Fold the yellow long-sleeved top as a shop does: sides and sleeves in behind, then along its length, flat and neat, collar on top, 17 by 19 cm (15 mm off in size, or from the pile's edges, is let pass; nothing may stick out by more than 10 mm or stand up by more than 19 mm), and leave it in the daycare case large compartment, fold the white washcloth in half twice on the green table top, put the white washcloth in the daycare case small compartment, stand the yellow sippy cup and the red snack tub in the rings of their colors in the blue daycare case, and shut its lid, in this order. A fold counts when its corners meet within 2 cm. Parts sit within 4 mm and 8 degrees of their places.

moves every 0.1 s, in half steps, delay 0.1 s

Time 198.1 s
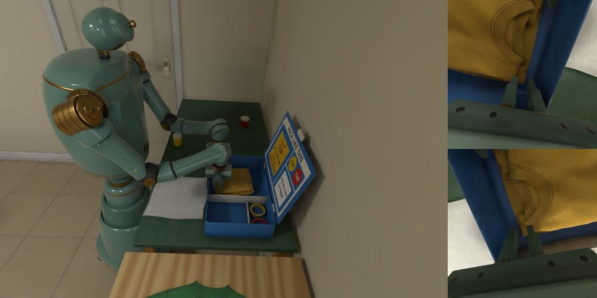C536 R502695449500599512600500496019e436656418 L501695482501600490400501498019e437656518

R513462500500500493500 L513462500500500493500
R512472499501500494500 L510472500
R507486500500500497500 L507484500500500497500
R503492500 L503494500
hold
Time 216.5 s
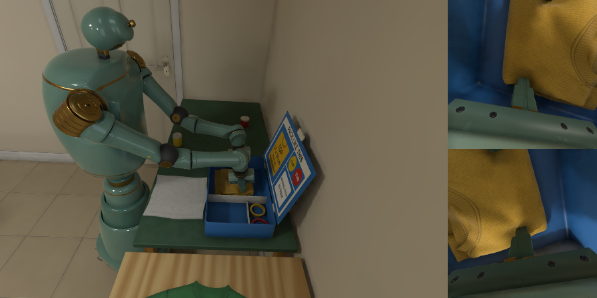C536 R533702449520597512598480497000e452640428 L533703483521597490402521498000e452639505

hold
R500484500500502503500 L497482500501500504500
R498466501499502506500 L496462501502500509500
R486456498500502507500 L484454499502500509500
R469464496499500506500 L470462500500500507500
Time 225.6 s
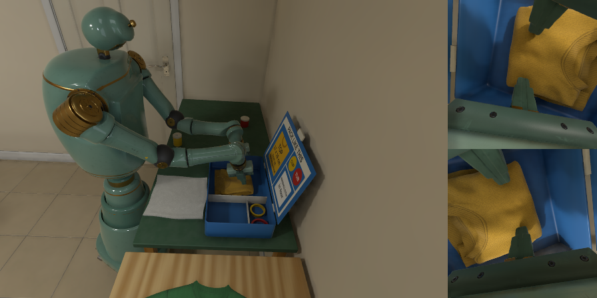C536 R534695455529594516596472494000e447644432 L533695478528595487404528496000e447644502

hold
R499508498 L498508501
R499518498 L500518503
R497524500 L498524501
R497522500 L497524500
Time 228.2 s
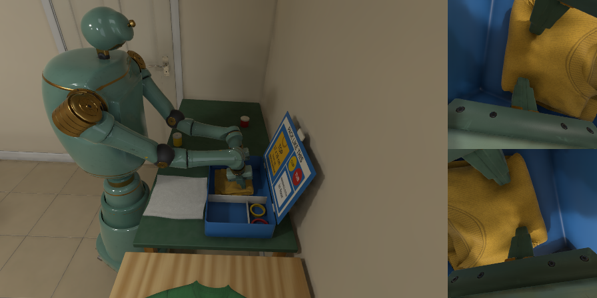C536 R534702455529594516596471494000e448642432 L534703478528595487404528496000e449642502

R516502495 L519502498
R516502495 L520502497
R518504494 L522502496
R519504495 L519502495
R515504496 L516502498
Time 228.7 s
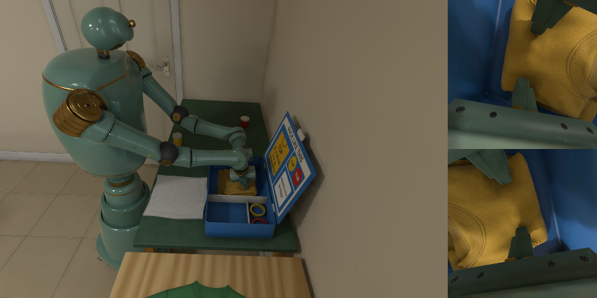C536 R539702454529594516596471495000e454637430 L538703477528595487404528496000e455634503

R510502497 L512502499
R505502496 L504502499
R499504498 L499502498
R494504499 L494502499
R493502498 L494500499
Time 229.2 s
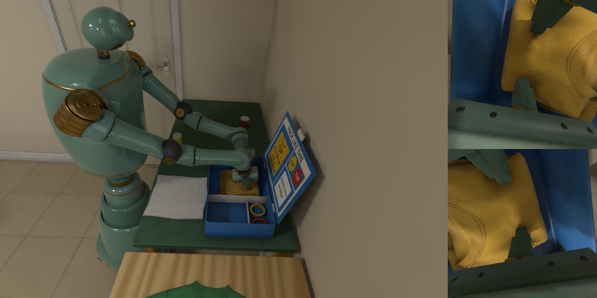C536 R540702453529594516596471495000e454636430 L540703476528595487404528496000e457632503

R494496499 L494496499
R494488499 L494488499
R494478499 L494476499
R496472501 L494470499
R497478502 L494480499
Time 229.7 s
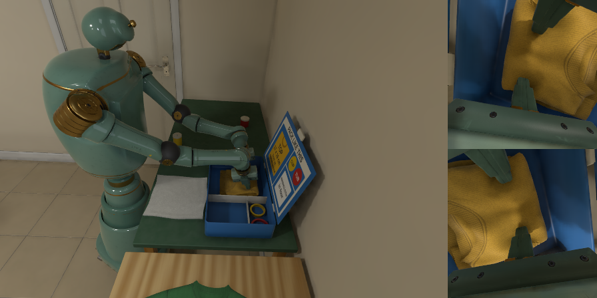C536 R539699453529594516596471494000e452639431 L539699476528595487404528496000e453636502

L497492500
hold
hold
R494488495500500503510 L494488502501500502510
R485476491498498507500 L485474507502500506500
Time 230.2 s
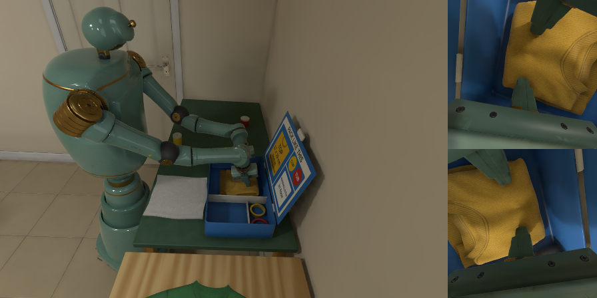C536 R538696453528595516596472494009e452639431 L538697476528595487404528497010e453637502

R475468487496498511500 L472466509503500510500
R465466484495500514505 L461466512504502512505
R457472483497500515500e489518483 L452474509504502515500e484522512
R448480482498500517505 L446480509502500516505
R443486485498498517500 L443486508502500519500
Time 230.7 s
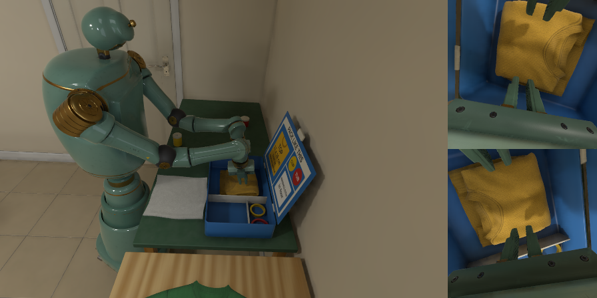C536 R529689449518598513598483496020e448643428 L528689479518598489402518497020e448642503

R439490486499498518505 L438490507502500519505
R439492486498500517500 L438492505502500516500
R442494487499500516500 L441496502501500514500
R453496491500500513500 L453498501501500512500
R465498494499500508500 L466498501502500509500
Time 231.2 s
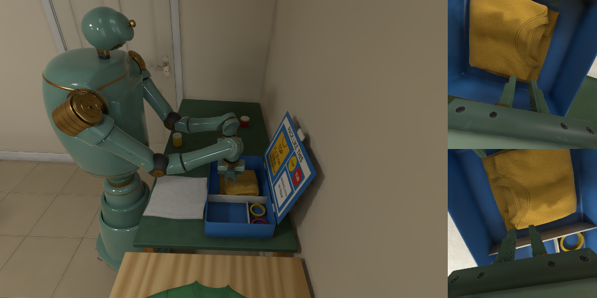C536 R515687446505599512600495496025e443650423 L514688479506599490400505497025e443648506

L481500502
R492500499500500503503 L493500500500502503503
hold
R500500500
hold
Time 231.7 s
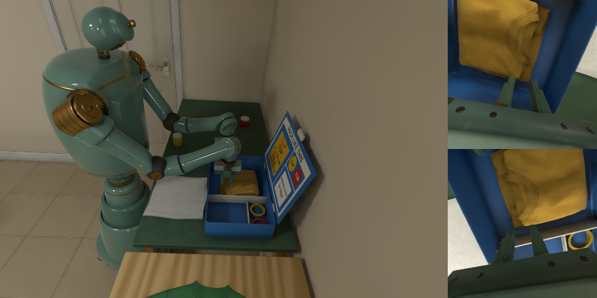C536 R512687446503599512600498496028e442651422 L512688480503599490400503498028e442649507

hold
hold
R501518502500500497497e494504502 L504516502500498497497e500502503
R505536504499500496500e490506510 L508532504500498497497e496504498
R502548503501500494500 L505544504499500496500e490508493
R501548502501500494500 L503546500e486510498
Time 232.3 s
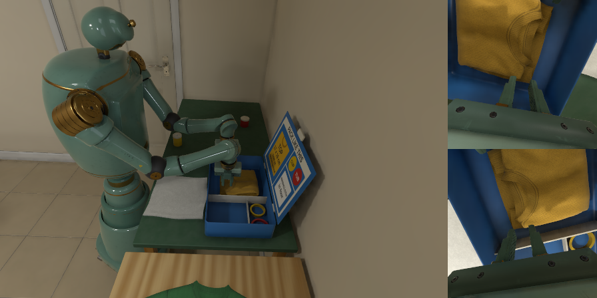C536 R513693446505599512600495496025e441651424 L513693480505599490400505498025e441650506

R497546500 L500546500501500494500e489510506
R498538501499500496500 L498540501e491508505
R498532501 L498532501e492504499
R497526500 L499524498499500498500e495502496
R499518498 L500518500
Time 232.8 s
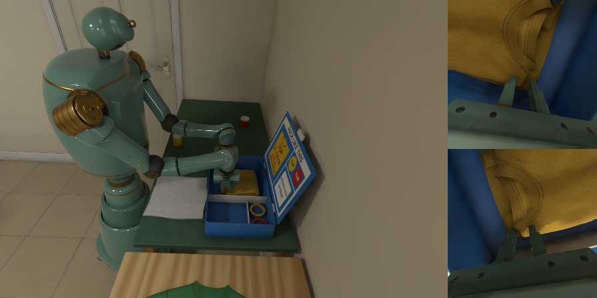C536 R513703446507599512600493496025e438653426 L513703480507599491400507498025e439651506

R500510500500500500496 L500512500500500500497
R503506500 L501504502500500500505
R503504500500500500492 L503502500500500500504
R502504499 L506500501
R502504499500500500497 L504500499500500500497
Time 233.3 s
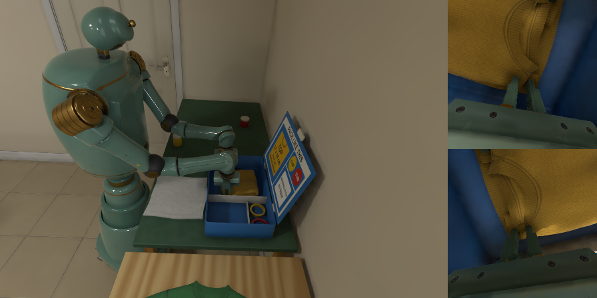C536 R514704446508599512600493496016e438652427 L513705480507599490400507498016e440651506

R504504499 L506500501
R503504500500500503496 L503500500500500500496
R503504500 L504500499
R503504500500500503497 L504500499501500502497
R504502499 L506498501
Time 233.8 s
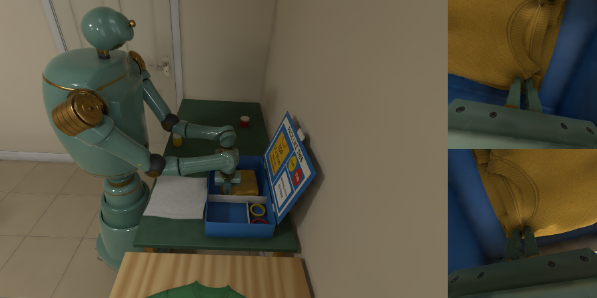C536 R515704446507599511600493497005e440651427 L515705480507599490400507498003e441650506

R504502499501500504500 L506498501500500503500
R504502499 L506500501500500503500
L506498501500500503500
R502502499
hold
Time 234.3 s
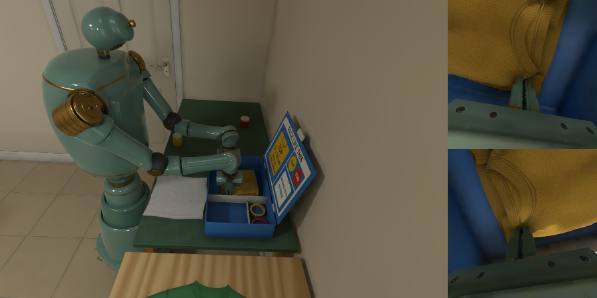C536 R516704446505599512600495497004e442650427 L516704480505599490400505498003e443648506

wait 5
R500500500 L500498500
hold
R500498500 L500496500
R500496500 L500494500
R500490500 L498488501
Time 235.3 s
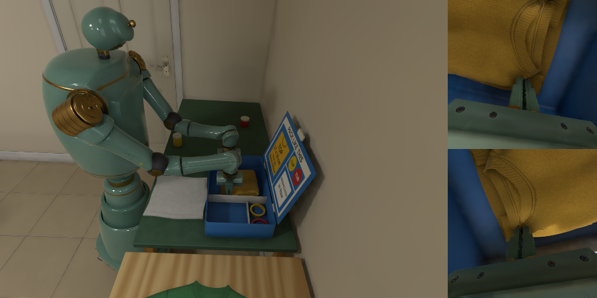C536 R516704446505599512600495497004e442650427 L516704480505599490400505498003e443648506

R500484500 L498484501500500500495
R498478501 L498478501500500497500
R497474500500500497500 L498474501
R493474500499500496495 L494474502499500496500
R491476502499500496500 L491478502499500496500
